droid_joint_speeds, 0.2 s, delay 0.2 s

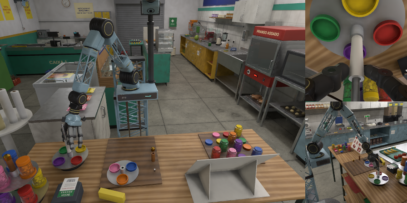R joints 31 30 -8 122 -1 1 -80, 584 -417 176, 33 -32 -89, 71 71 0, 21, tips 0 -23 176, 30 94 176, 0 22 178, -30 105 172. Torso joints 649. Base. Camera 1557 -8 899, -89 12 -45, 14 99 0

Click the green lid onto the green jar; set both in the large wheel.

[-0.51, -0.22, -0.32, 0.25, 0.05, 0.01, 0.17, 0.74, 0.000, -0.035, 0.000, 0.000, 0.076, -0.041, 0.000, 0.038, 0.000, 0.000, 0.054, -0.039, -0.001, 0.000, 0.000, 0.00]
